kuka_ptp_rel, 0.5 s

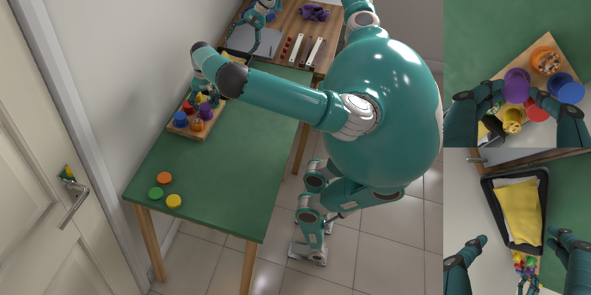R joints 109 98 -85 118 97 -49 -131, 533 -271 137, 40 32 -86, -92 14 -38, 100, tips 0 -59 146, 12 58 147, -12 57 147. L joints 131 46 -109 84 -65 68 101, 561 81 78, -1 -1 -100, 71 70 -2, 38, tips 0 28 145, 12 -28 146, -12 -28 146. Torso joints 389. Base. Camera 181 1010 1009, 21 -62 -76, -94 -33 1

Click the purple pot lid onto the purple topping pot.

R: PTP_REL {A1 0.57, A2 0.33, A3 0.37, A4 0.14, A5 0.32, A6 -0.53, A7 -0.03}
R: GRIP(99.7)
L: PTP_REL {A1 0.76, A2 -0.41, A3 -1.97, A4 0.27, A5 0.74, A6 -1.75, A7 -0.18}
L: GRIP(23.5)
SET_torso({t1 -3.2})
